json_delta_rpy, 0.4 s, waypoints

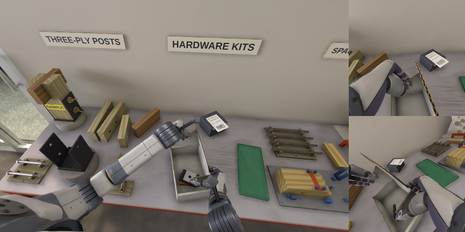R 418 -1 148, 40 66 -64, 79 -60 -13, 81, tips 14 -1 126, 21 95 126, 4 95 125, -12 94 122, -27 92 108. L 569 95 173, 23 -44 -87, -85 -52 4, 0, tips 15 -40 124, 17 -52 124, 5 -53 126, -13 -46 121, -27 -50 110. Base. Head 17 46. Camera 127 24 758, 67 21 -72, 30 -96 0

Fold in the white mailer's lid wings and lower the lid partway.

{"right": {"position": {"x": 0.0, "y": -0.1, "z": 0.1}, "rotation": {"roll": 0.0, "pitch": 0.0, "yaw": -0.1}, "grip": 0.95, "thumb": {"thumb_x": 1.1, "thumb_y": -7.1, "thumb_z": -3.2}, "index": {"index_x": 0.0, "index_y": 3.8, "index_z": -1.3}, "middle": {"middle_x": 0.0, "middle_y": 3.0, "middle_z": -0.2}, "ring": {"ring_x": 0.0, "ring_y": 5.7, "ring_z": 0.0}, "little": {"little_x": -0.5, "little_y": 6.2, "little_z": -2.6}}, "left": {"position": {"x": -0.3, "y": -0.9, "z": 0.5}, "rotation": {"roll": -0.3, "pitch": 0.7, "yaw": 2.1}, "thumb": {"thumb_x": 2.2, "thumb_y": -25.1, "thumb_z": -12.0}, "index": {"index_x": 3.0, "index_y": 15.1, "index_z": -7.1}, "middle": {"middle_x": -0.7, "middle_y": 9.6, "middle_z": -5.4}, "ring": {"ring_x": -0.4, "ring_y": -1.2, "ring_z": 0.3}, "little": {"little_x": -0.7, "little_y": -0.7, "little_z": 0.0}}, "base": {"forward": 0.0, "left": 0.4, "turn_left": 0.0}, "head": {"pan": -0.5, "tilt": -0.4}}
